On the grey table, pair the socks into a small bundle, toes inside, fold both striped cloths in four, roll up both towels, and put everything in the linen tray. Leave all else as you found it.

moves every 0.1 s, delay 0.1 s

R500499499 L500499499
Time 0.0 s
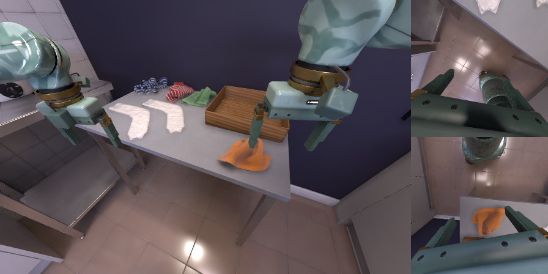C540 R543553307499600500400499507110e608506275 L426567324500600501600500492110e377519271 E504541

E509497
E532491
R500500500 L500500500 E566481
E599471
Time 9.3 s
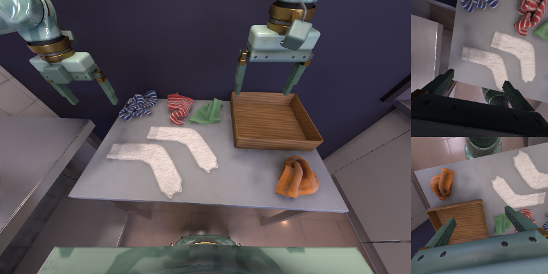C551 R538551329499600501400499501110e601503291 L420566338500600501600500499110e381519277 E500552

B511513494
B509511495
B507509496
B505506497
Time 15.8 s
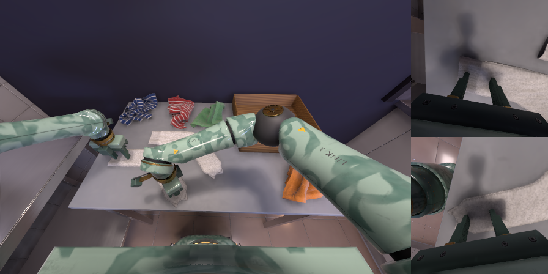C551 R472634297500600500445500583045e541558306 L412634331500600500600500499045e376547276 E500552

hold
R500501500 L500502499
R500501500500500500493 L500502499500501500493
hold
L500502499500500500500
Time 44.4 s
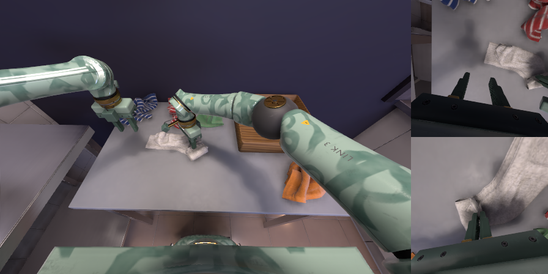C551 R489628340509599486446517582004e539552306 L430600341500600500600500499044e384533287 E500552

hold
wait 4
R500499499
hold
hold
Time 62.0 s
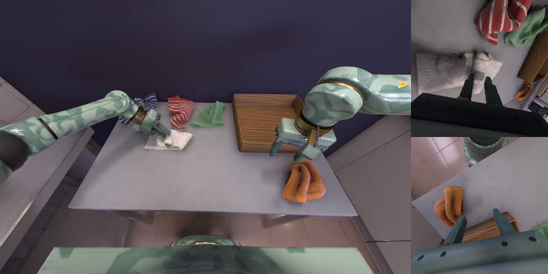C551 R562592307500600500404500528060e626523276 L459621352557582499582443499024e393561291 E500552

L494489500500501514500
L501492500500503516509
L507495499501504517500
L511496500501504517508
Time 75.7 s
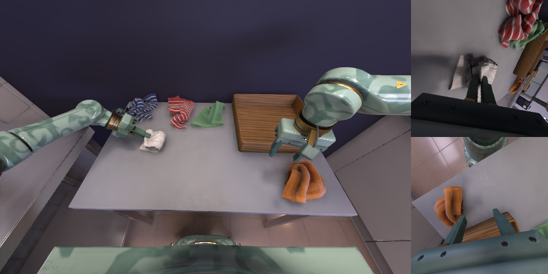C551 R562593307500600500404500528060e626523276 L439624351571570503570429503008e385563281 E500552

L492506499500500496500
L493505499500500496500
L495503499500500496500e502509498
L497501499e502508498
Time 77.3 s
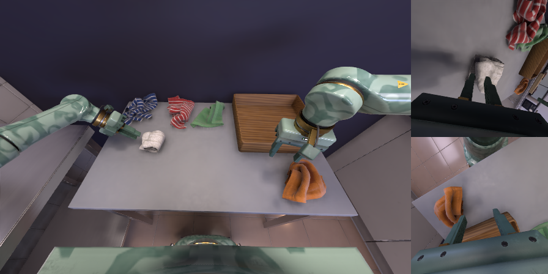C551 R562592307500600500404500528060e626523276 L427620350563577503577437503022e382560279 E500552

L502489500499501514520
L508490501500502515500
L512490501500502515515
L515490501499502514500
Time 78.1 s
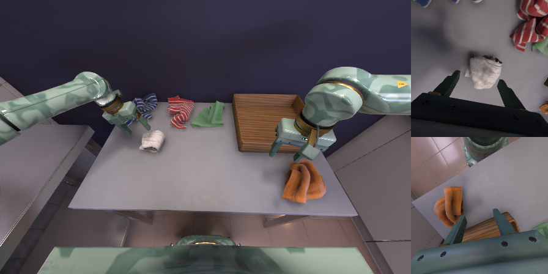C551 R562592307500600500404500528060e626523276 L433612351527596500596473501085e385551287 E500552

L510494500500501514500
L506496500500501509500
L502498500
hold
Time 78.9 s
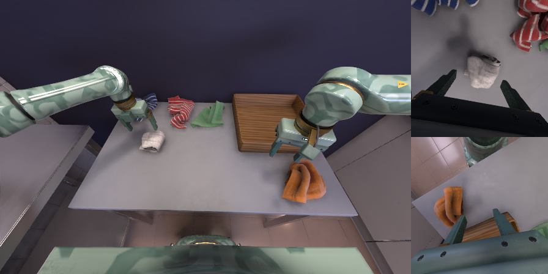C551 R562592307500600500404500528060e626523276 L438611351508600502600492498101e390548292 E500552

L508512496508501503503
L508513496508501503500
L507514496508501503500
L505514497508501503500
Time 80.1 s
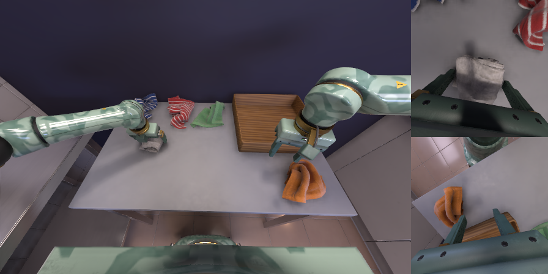C551 R562593307500600500404500528060e626523276 L442629350500597524600501495108e390557290 E500552

L500510501
L500505501
L500501500501500500500
hold
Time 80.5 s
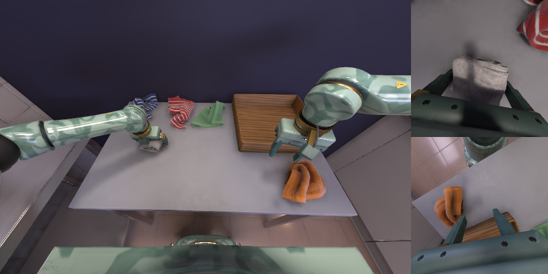C551 R562593307500600500404500528060e626523276 L442633350500597525600501496108e391560290 E500552

hold
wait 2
L500502499500500499492
hold
hold
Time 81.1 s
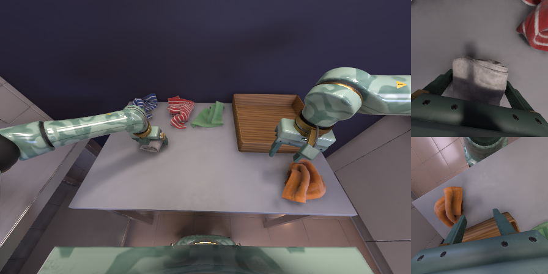C551 R562593307500600500404500528060e626523276 L443633351500596526600501496108e391560290 E500552

hold
L500501500499500499489
hold
hold
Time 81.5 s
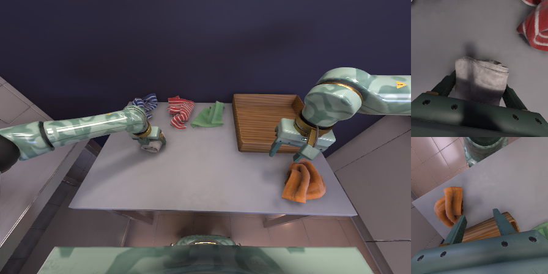C551 R562593307500600500404500528060e626523276 L442633351500597526600501495089e391560290 E500552

L500502499500500500490
hold
L501502499500500499497
hold
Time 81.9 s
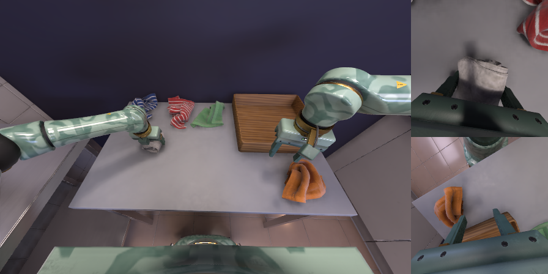C551 R562593307500600500404500528060e626523276 L442633351499597526600502495079e391560290 E500552

hold
L500502499500500499490
hold
hold
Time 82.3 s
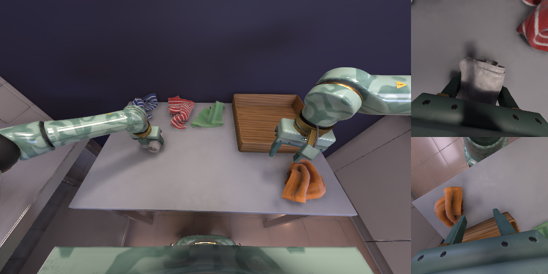C551 R562593307500600500404500528060e626523276 L443633351500596526600502495067e391560290 E500552

L500502499499500499490
hold
hold
L500502499500500499490
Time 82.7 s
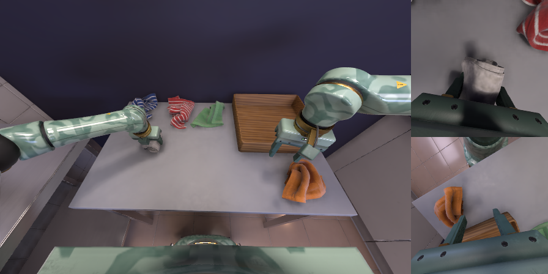C551 R562593307500600500404500528060e626523276 L443633351500597526600502495057e391560290 E500552

hold
L500502499500500500497
hold
hold
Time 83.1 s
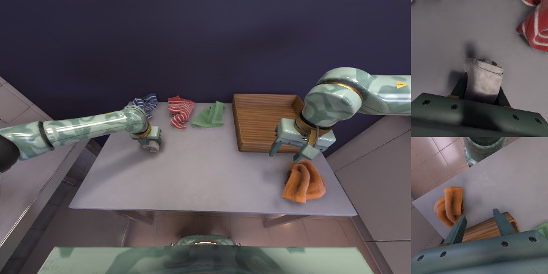C551 R562593307500600500404500528060e626523276 L443633351500596526600502495045e391560290 E500552

L500502499499500499490
hold
L500502500
hold
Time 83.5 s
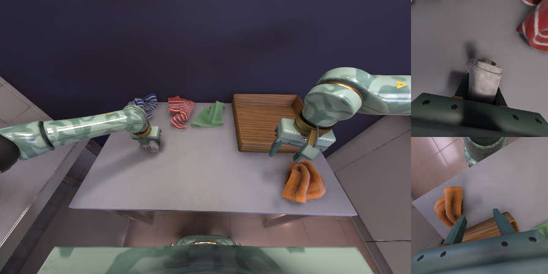C551 R562593307500600500404500528060e626523276 L443633350500597526600501495036e391560290 E500552

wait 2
L501497499
L502491499
L503485500
L503481499
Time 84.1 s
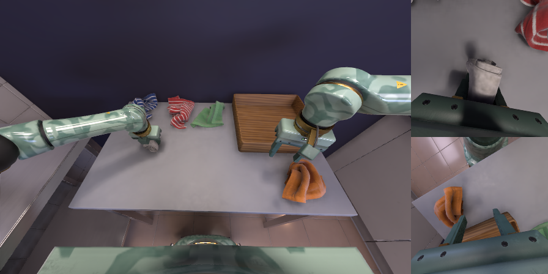C551 R562593307500600500404500528060e626523276 L443632350500597526600501495035e391559290 E500552

L503480499
L504481499
L504483499
L502486499
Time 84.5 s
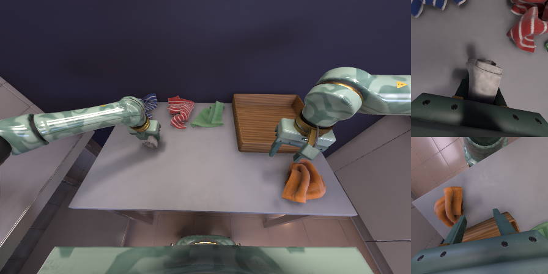C551 R562593307500600500404500528060e626523276 L444624350500597526600501495035e390555290 E500552

L501492499
hold
L500499500
hold
R501499500 L502499500
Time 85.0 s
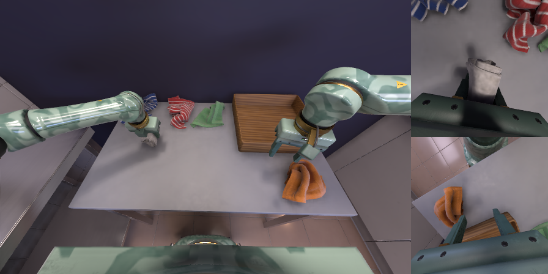C551 R562593307500600500404500528060e626523276 L445620350500597526600501495035e390554290 E500552

R505499499 L510497498
R510499498500501500500 L519494497500500500497
R514499497 L526491495500500500496
R516498497500502500500 L531490494500500500490
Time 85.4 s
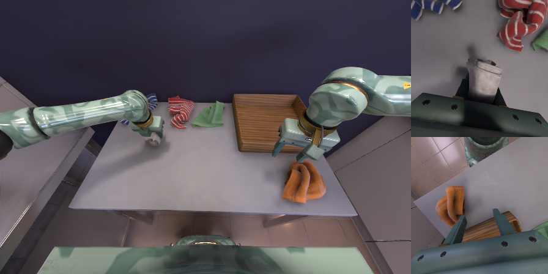C551 R565593306500600500404500528060e628524274 L450619349500597526600501495032e392553292 E500552

R517498496 L535489494
R519498496 L537488494500500500508
R521498496500501500500 L539488494e526491519
R521498496501502500500 L541487494
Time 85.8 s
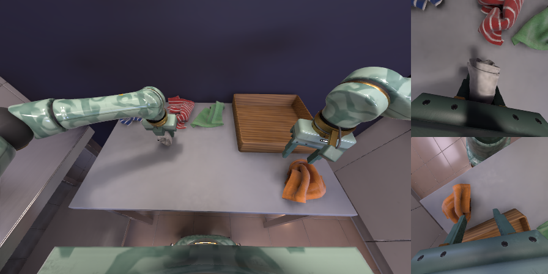C551 R573592305500600500405500530060e632525267 L465614346500597526600501495034e400552298 E500552

R521498495500502499500 L542486493500500500497
R521498496 L542486493
R521498496500502500500 L541487493
R520498496 L539488494
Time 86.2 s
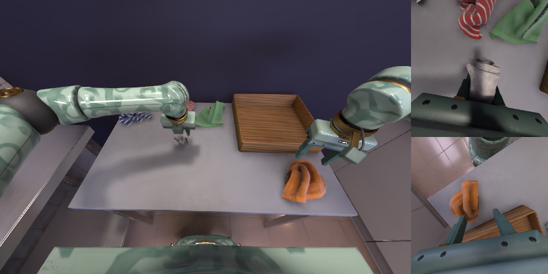C551 R582591303500600500405500532060e636528258 L483608343500597525600501495031e413548306 E500552

R518498497 L536489494
R517498497500501499500 L532490494501500499497
R514498497500502499500 L527491495501500499496
R511499497 L523492496
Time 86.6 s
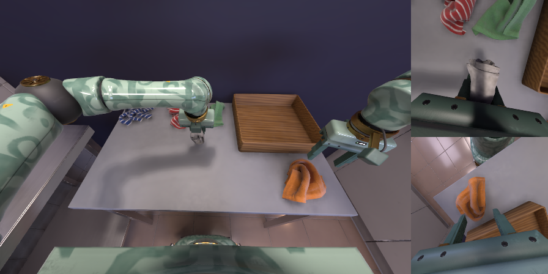C551 R589590302500600500406500534060e639532249 L498604341500597526600501495028e426544310 E500552

R507499498500501500500 L514495498
hold
hold
L499500500500500500503
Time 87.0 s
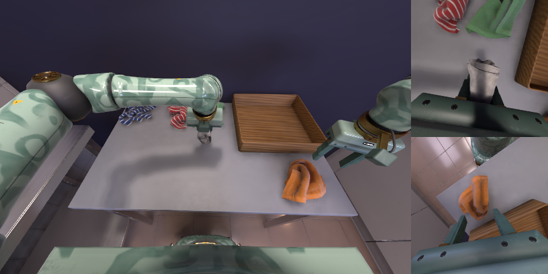C551 R592590301500600500406500535060e639534246 L502602340500597526600501495028e432543311 E500552

hold
L500499499500500500497
hold
B500499500
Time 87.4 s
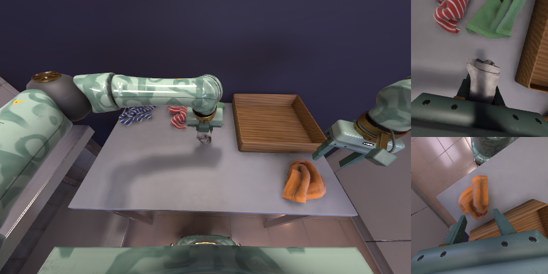C551 R592590301500600500406500535060e639534246 L502602340500597526600501495029e432543311 E500552

B501498500
B502497500
B503495500
B504494500
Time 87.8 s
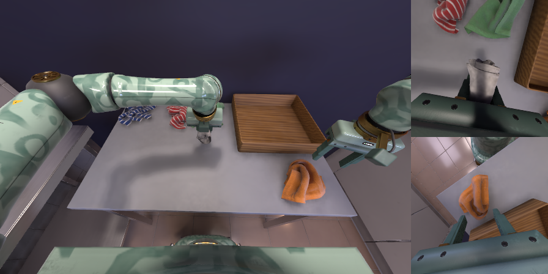C551 R592590301500600500406500535060e639534246 L502602340500597526600501495029e431543311 E500552

B504493500
B504492500
B505491500
B505491500
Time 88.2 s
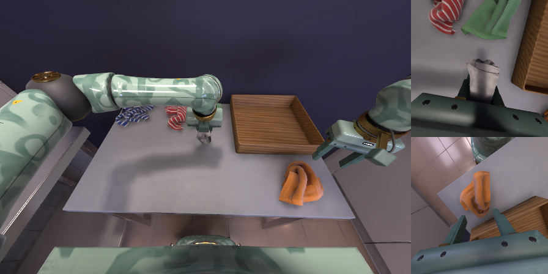C551 R592590301500600500406500535060e639534246 L502602340500597526600501495029e431543311 E500552

B505491500
B505491500
B505491500
B505492500
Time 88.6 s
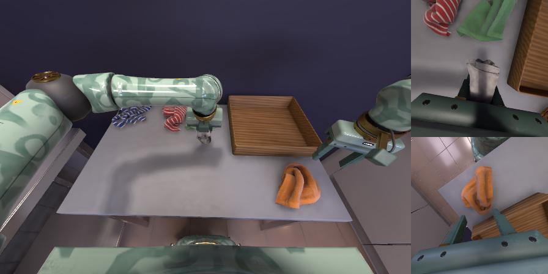C551 R592590301500600500406500535060e639534246 L502602340500597526600501495029e431543311 E500552

B505492500
B504493500
B503494500
B502495500
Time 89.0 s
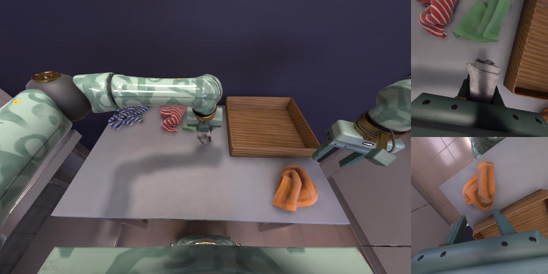C551 R592590301500600500406500535060e639534246 L502602340500597526600501495029e431543311 E500552

B502496500
hold
B501499500
B501498500
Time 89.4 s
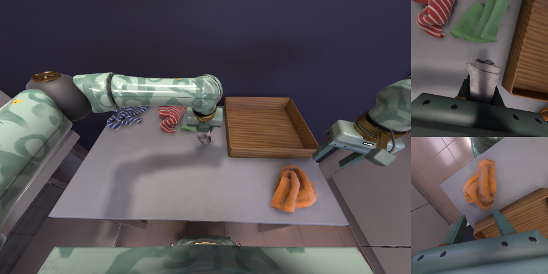C551 R592590301500600500406500535060e639534246 L502602340500597526600501495029e431543311 E500552

B502496500
B503495500
B504493500
B504492500
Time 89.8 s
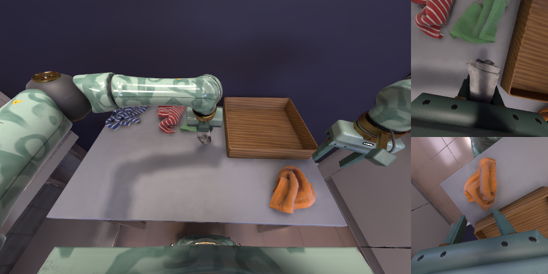C551 R592590301500600500406500535060e639534246 L502602340500597526600501495029e431543311 E500552

B504492500
B504493500
B503495500
hold
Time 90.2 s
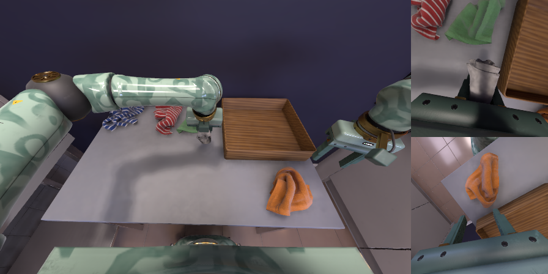C551 R592590301500600500406500535060e639534246 L502602340500597526600501495029e431543311 E500552

hold
hold
hold
hold
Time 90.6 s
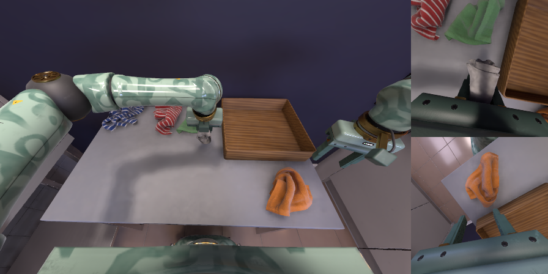C551 R592590301500600500406500535060e640534247 L502602340500597526600501495029e432543311 E500552

hold
hold
L509500501
L519501502
L527501503
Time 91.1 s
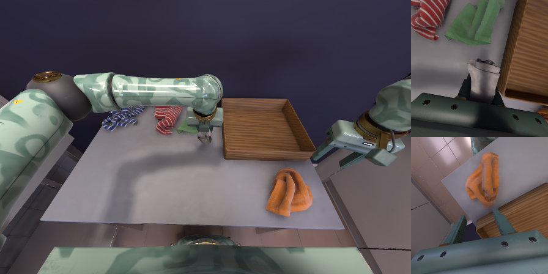C551 R592590301500600500406500535060e640534247 L504603340500597526600501495029e433543312 E500552

L531501503
L534502504
L536502504
L538501504
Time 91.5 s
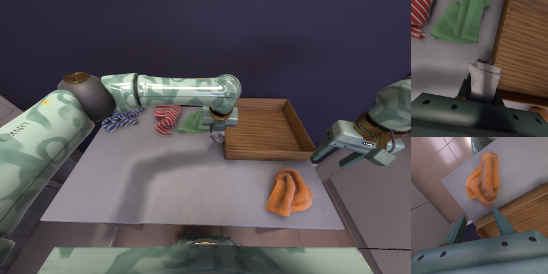C551 R592590301500600500406500535060e640534246 L516604342500597526600501495029e446544312 E500552

L538501504
L536502504
L533502504
L528501504
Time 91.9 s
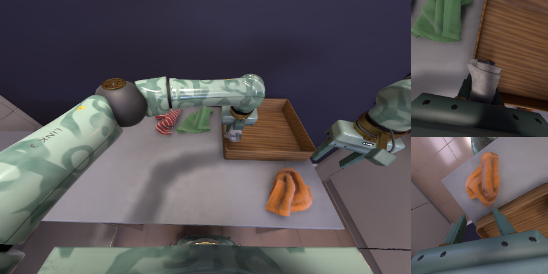C551 R592590301500600500406500535060e639534246 L532605344500597525600501496029e463545309 E500552

L523500503
L513500501
hold
hold
